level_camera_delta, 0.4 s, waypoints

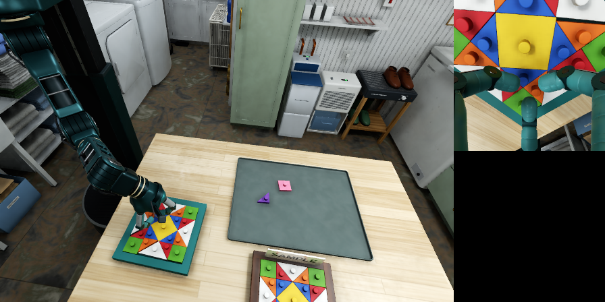R -205 674 344, 0 100 1, -99 0 -14, 24, tips 0 -20 136, 17 10 136, -17 10 137. Base. Camera 732, 3 73 69, 100 -4 0

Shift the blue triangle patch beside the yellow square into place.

R495500466500553500501t500500499i501501500m500500500 B500500500
